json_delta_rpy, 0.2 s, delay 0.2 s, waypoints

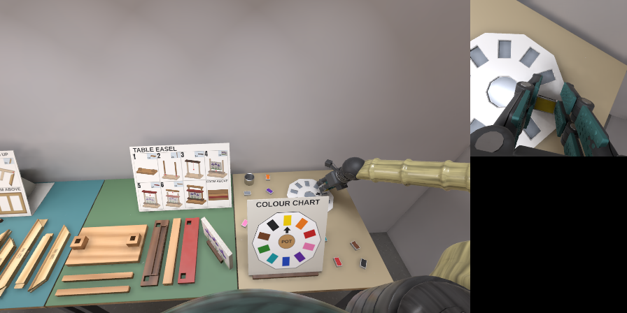R 566 -689 59, 41 -5 -91, -12 -99 0, 31. Base. Camera 125 -51 884, 66 -28 -70, -39 -92 -1

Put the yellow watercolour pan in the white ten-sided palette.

{"arm": {"position": {"x": -0.1, "y": -0.7, "z": -14.7}, "rotation": {"roll": -0.5, "pitch": 0.2, "yaw": -0.5}, "grip": 0.19}, "base": {"forward": 0.3, "left": 0.0, "turn_left": 0.0}}
